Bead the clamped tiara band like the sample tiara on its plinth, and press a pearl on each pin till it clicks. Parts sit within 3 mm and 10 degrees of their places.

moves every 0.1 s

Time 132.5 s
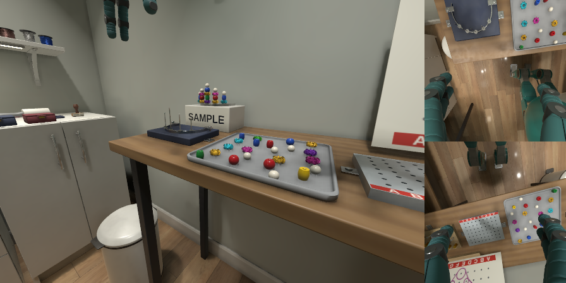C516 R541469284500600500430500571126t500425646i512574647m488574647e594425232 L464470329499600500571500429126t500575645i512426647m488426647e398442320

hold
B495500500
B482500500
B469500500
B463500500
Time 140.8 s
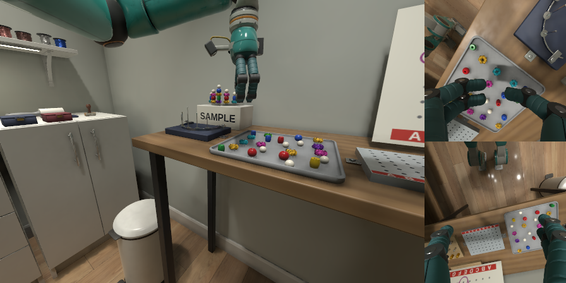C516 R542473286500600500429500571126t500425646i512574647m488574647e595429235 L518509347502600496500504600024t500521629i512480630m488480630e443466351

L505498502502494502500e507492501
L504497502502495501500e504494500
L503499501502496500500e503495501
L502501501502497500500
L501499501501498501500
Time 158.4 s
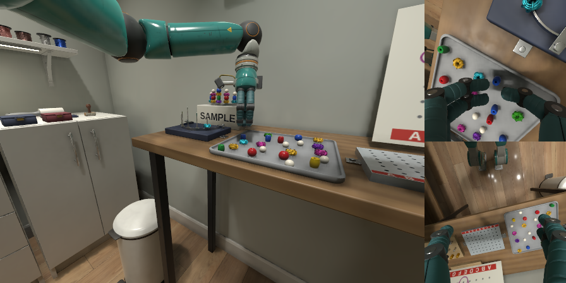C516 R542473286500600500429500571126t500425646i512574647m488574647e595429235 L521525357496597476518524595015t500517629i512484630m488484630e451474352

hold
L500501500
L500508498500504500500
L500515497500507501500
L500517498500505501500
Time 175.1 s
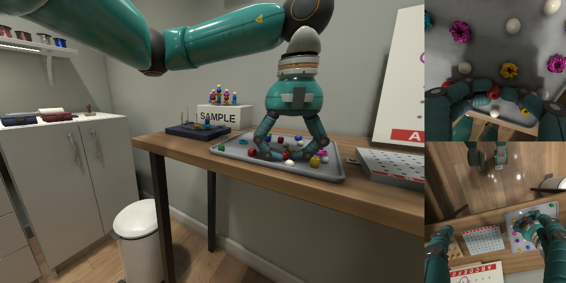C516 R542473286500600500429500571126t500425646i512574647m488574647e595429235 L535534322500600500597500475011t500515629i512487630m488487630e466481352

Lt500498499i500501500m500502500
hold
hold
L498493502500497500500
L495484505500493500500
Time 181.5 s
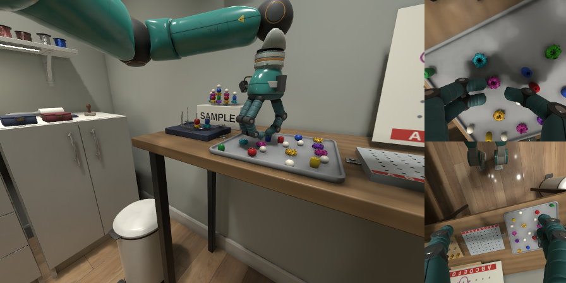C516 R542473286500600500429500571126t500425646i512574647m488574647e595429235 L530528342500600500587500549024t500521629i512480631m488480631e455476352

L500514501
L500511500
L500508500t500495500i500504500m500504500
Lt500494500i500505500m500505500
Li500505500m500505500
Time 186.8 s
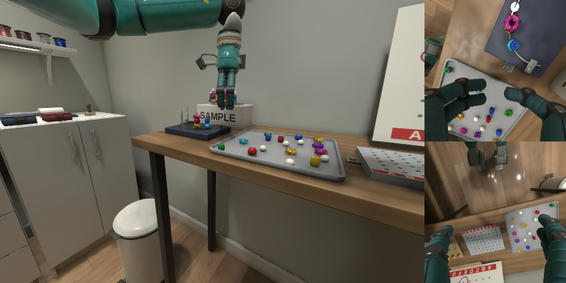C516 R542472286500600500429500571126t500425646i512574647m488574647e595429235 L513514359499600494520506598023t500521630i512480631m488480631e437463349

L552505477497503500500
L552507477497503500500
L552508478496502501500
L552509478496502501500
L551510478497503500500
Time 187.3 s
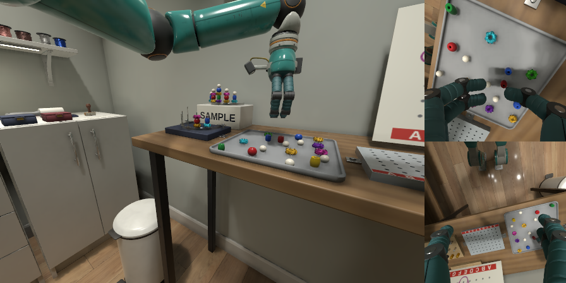C516 R542472286500600500429500571126t500425646i512574647m488574647e595429235 L542518347497599487525513596023t500521630i512480631m488480631e467472352

L549511479497503500500
L544512481497503500500
L533512486498502500500
L522512490499501500500
L511508495
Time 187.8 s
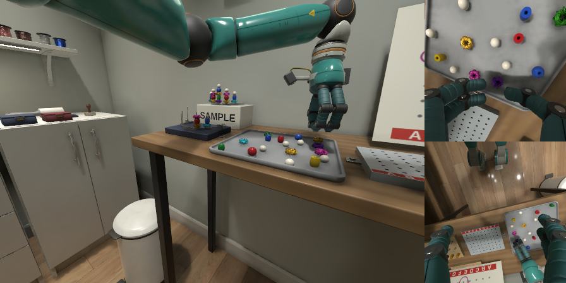C516 R542472286500600500429500571126t500425646i512574647m488574647e595429235 L560524338495598483528518594023t500521630i512480631m488480631e488477347

hold
hold
hold
L500508500500497503500
L501516500501494506500
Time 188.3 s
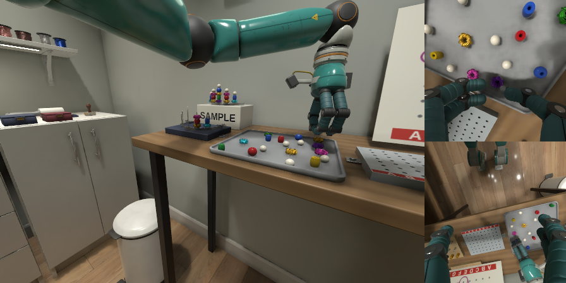C516 R542472286500600500429500571126t500425646i512574647m488574647e595429235 L560527338493598483525518595023t500521630i512480631m488480631e490478346

L501517500501495504500
L500514500500498501500
L499511500
L500507500t500495500i500504500m500504500
Lt500494500i500505500m500505500
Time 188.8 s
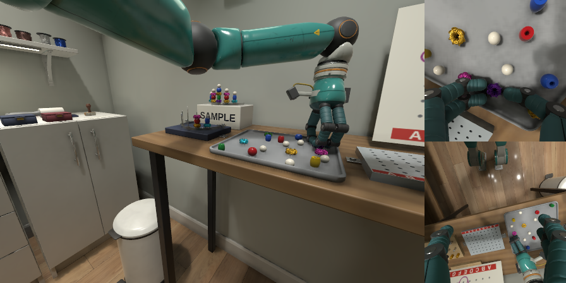C516 R542472286500600500429500571126t500425646i512574647m488574647e595429235 L561533338491598484521518596019t500518629i512482631m488482631e491481345

L500501500i500505500m500505500
L500501500t500497500i500505500m500505500
Lt500502499i500501499m500501499
Lt500501499i500501499m500501499
L499500500t500500499
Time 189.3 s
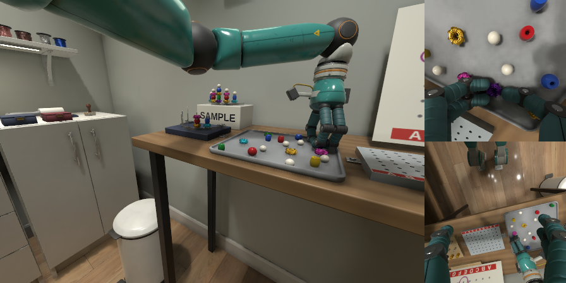C516 R542472286500600500429500571126t500425646i512574647m488574647e595429235 L561533338491598484521518596015t500517629i512484631m488485631e491481345

L497493501500501500500t500498500i500502500m500501500
L492485504500502500500
L481478508500503500500i500502499
L469475513500505500500m500502499e472481511
L460474517500506500500e463476512
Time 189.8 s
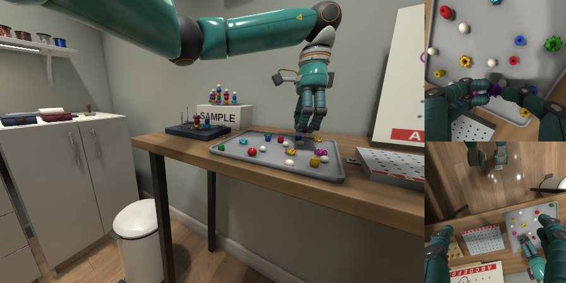C516 R542472286500600500429500571126t500425646i512574647m488574647e595429235 L550523343490598485527518595014t500516629i512485631m488485631e483476349

L455476519500506500500e458478511
L452480520500506501500
L451480521499506501500
L451481521499507501500
L450483521500507501500
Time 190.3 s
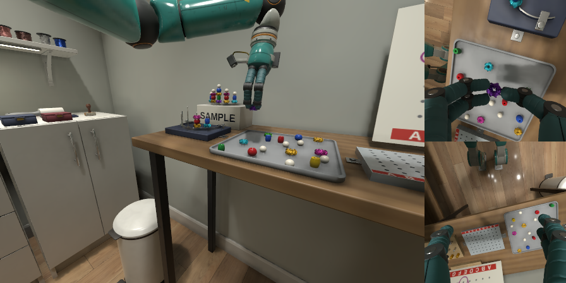C516 R542472286500600500429500571126t500425646i512574647m488574647e595429235 L523512354488598486539518590014t500516629i512485631m488485631e459466352

L450484521500507500500
L450485522500506500500
L450486522500506501500
L450488521500507501500
L452490520500507500500
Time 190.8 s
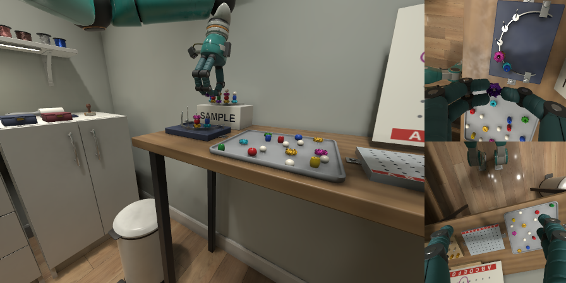C516 R542473286500600500429500571126t500425646i512574647m488574647e595429235 L498505365487598487549518586014t500516629i512485631m488485631e436459348

L455493519500506500500
L465498515500505501500
L476502511500504501500
L488502506
hold
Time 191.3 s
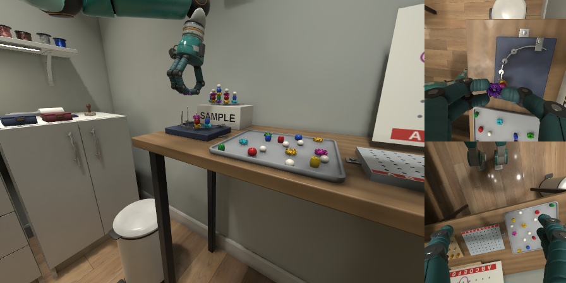C516 R542473286500600500429500571126t500425646i512574647m488574647e595429235 L481504372485598488556518581014t500516629i512485631m488485631e425455343

hold
hold
L501508500501500500500
L501516500
L501517500
L500515500
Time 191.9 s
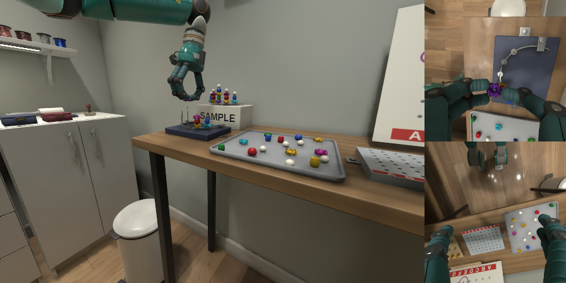C516 R542473286500600500429500571126t500425646i512574647m488574647e595429235 L482509372485598489556518581014t500516629i512485631m488485631e425456343

L500512500
L500510500
L500512500
L500515500
L500519500
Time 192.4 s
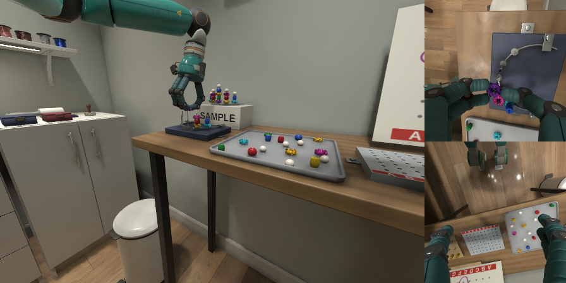C516 R542473286500600500429500571126t500425646i512574647m488574647e595429235 L482516372485598489556518581014t500516629i512485631m488485631e424457343

L500521500
L500519500
L500516500
L500512501
L500508501t500499500
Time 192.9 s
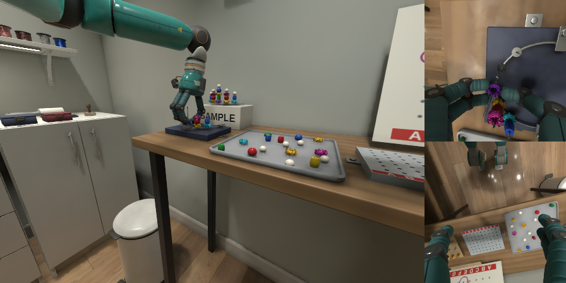C516 R542473286500600500429500571126t500425646i512574647m488574647e595429235 L482525372485598488556518581014t500516629i512485631m488485631e425459344

L500504500t500499500i500501500m500501500
Lt500501500i500499500m500499500
Lt500502500i500498500m500498500
Lt500504500i500496500m500496500
Li500496500m500495500
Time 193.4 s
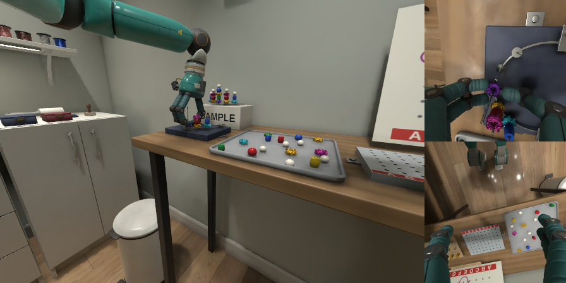C516 R542473286500600500429500571126t500425646i512574647m488574647e595429235 L482527372485598489556518581018t500519629i512483631m488483631e425460344

hold
Lt500501500m500498500
hold
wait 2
L501488500
L502474497t500496500i500504499m500504499
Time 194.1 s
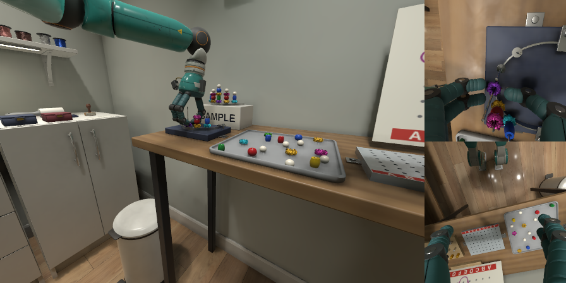C516 R542473286500600500429500571126t500425646i512574647m488574647e595429235 L482525372485598489556518581024t500521629i512480631m488480631e425459344

L507464488499500500500t500496498i500504498e500490498
L514463477498500500500t500497500i500504500m500503500e504490500
L522475465498500500500t500497499i500503499m500503499
L528492456497500500500t500492496i500507497m500507497
L529506453496500500500t500501500i500501500m500501500
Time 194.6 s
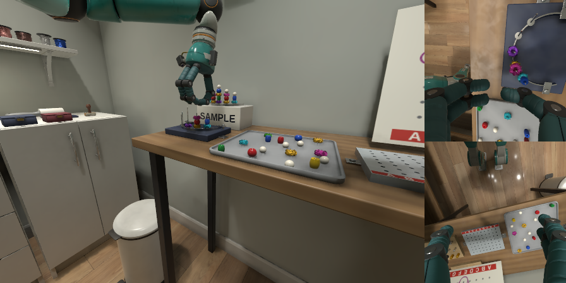C516 R542473286500600500429500571126t500425646i512574647m488574647e595429235 L491511357486598486556520581012t500514628i512486629m488486629e427457344

L529515454497500499500t500503502i500498501
L527522458497499499500t500504503i500497502
L523525464497499499500
L517524473497500500500
L510520483498500500500
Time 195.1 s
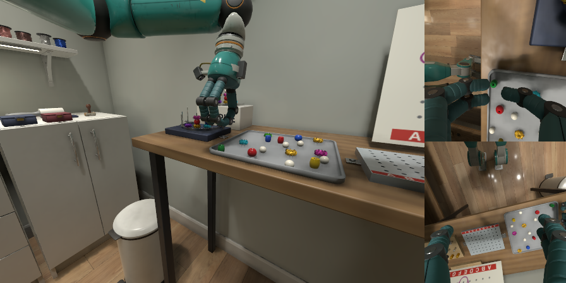C516 R542473286500600500429500571126t500425646i512574647m488574647e595429235 L503521337486597482555523580015t500517630i512485630m488485630e437464349

L505511493
L501503498
L500500500
hold
L500501500
L499508497e499498500
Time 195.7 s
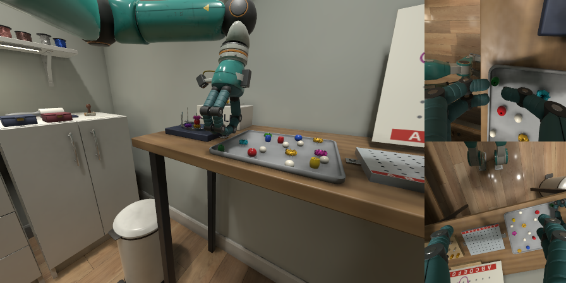C516 R542473286500600500429500571126t500425646i512574647m488574647e595429235 L505525334487597481555523580015t500517630i512485631m488485630e438466349

L498515495
L499515497
L500514499
L500510500
L500507500t500494500i500504500m500504500
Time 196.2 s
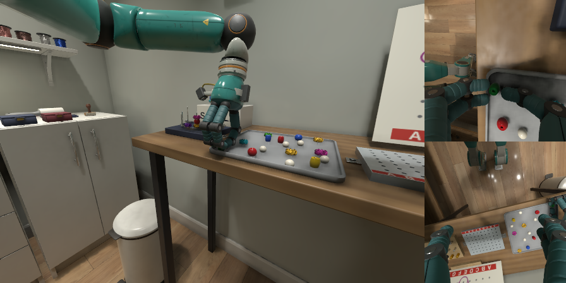C516 R542473286500600500429500571126t500425646i512574647m488574647e595429235 L505532333487597481555524580015t500517630i512485631m488485630e438467350

L500504500i500505500
Lt500494500i500505500m500505500
Lt500496500i500505500m500505500
Lt500502500i500501500m500505500
Lt500500498i500501499m500500499
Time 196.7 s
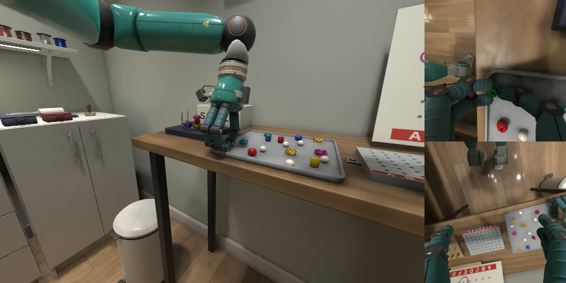C516 R542473286500600500429500571126t500425646i512574647m488574647e595429235 L505533333487597481555524580005t500512630i512489631m488491631e438468350

L500499500t500499498m500499499
L499492500
L498482503t500498499i500501500m500501500
L493472512
L487465521
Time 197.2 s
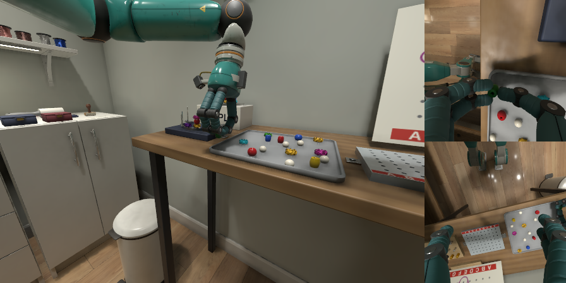C516 R542473286500600500429500571126t500425646i512574647m488574647e595429235 L503523336487597481555523580005t500511629i512489631m488490630e436464349

L481464531
L477465539499500500500
L474469544i500502499
L473473546t500499500
L473478544
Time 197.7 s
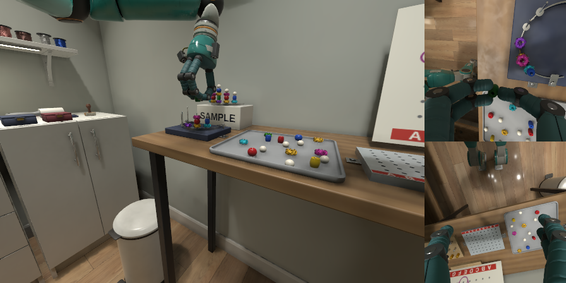C516 R542473286500600500429500571126t500425646i512574647m488574647e595429235 L490506359487597480555524580005t500511629i512489630m488490630e428457344

L475483541
L480492533
L487500524
L493503512
hold
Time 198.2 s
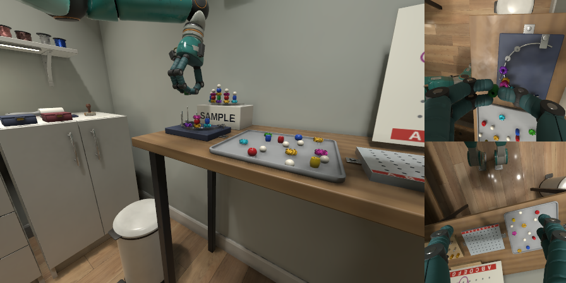C516 R542473286500600500429500571126t500425646i512574647m488574647e595429235 L482503372487597479555524580005t500512629i512489630m488490630e427456344

L500500500
L500500500501500500500
hold
L501502500
L501509500
